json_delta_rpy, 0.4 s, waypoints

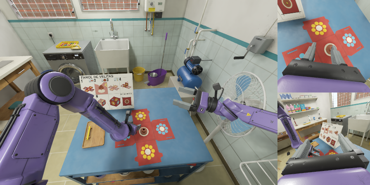R 530 -151 1153, 40 92 -7, 92 -40 2, 94. L 516 66 873, 64 -29 -71, -36 -93 6, 50. Base. Camera 133 8 1519, 74 7 -67, 9 -100 0

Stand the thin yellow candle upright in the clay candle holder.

{"right": {"position": {"x": 0.0, "y": 0.4, "z": -0.1}}, "left": {"position": {"x": -12.4, "y": 151.2, "z": 10.2}, "rotation": {"roll": 6.2, "pitch": 24.6, "yaw": 16.4}}}
